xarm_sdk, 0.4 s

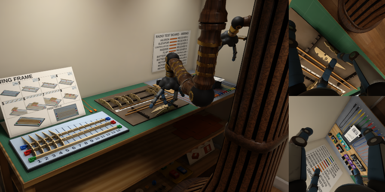R 485 -592 1092, 49 -41 -77, 12 90 -41, 195, tips 0 -110 179, 109 0 179, 0 109 179, -109 0 179. L 448 13 829, 0 0 -100, -100 0 0, 9, tips 0 15 179, 146 0 157, 0 -14 179, -145 0 158. Base. Camera -478 1077 1483, 67 -62 -40, -66 -75 5
right.set_servo_cartesian([484.9, -592.5, 1092.4, -151.6, 29.5, -172.4])
right.set_gripper_position(850)
right.move_thumb(0.0, -109.6, 178.9)
right.move_index(109.4, 0.0, 179.0)
right.move_middle(0.0, 109.4, 179.0)
right.move_ring(-109.5, 0.0, 179.0)
left.set_servo_cartesian([447.8, 12.7, 829.3, -179.8, 0.1, -90.0])
left.set_gripper_position(38)
left.move_thumb(0.0, 14.6, 178.5)
left.move_index(145.5, 0.0, 157.5)
left.move_middle(-0.4, -13.9, 178.5)
left.move_ring(-145.2, 0.2, 158.0)
base.move(0.0, 0.0, 0.0)

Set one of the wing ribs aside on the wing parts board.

right.set_servo_cartesian([484.9, -592.4, 1092.4, -151.6, 29.5, -172.4])
right.move_ring(-109.4, 0.0, 179.0)
left.set_servo_cartesian([449.5, 13.5, 810.2, -179.8, 0.1, -90.0])
left.set_gripper_position(39)
left.move_thumb(0.0, 14.1, 178.7)
left.move_index(144.9, 0.0, 158.2)
left.move_middle(-0.4, -14.2, 178.7)
left.move_ring(-145.8, 0.2, 157.4)
